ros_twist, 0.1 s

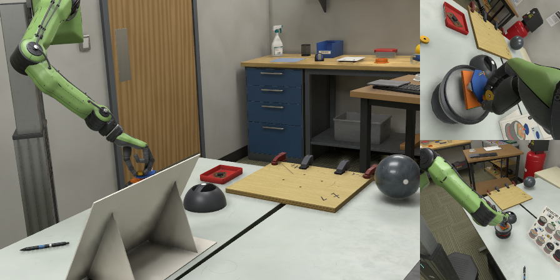R 266 -500 883, 6 -22 -97, 100 4 6, 19, tips 16 30 124, 24 63 125, 6 64 124, -10 40 65. Base. Camera 133 -2298 1446, 20 95 -25, 97 -22 -5

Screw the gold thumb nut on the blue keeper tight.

twist: {linear: {x: 0.000, y: 0.000, z: 0.000}, angular: {x: 0.58, y: -0.02, z: -1.30}}
gripper: {position: 0.004}
thumb: {thumb_x: 0.000, thumb_y: 0.000, thumb_z: 0.000}
index: {index_x: 0.000, index_y: 0.000, index_z: 0.000}
middle: {middle_x: 0.000, middle_y: 0.000, middle_z: 0.000}
ring: {ring_x: 0.000, ring_y: 0.000, ring_z: -0.013}
cmd_vel: {linear: {x: 0.000, y: 0.000}, angular: {z: 0.00}}
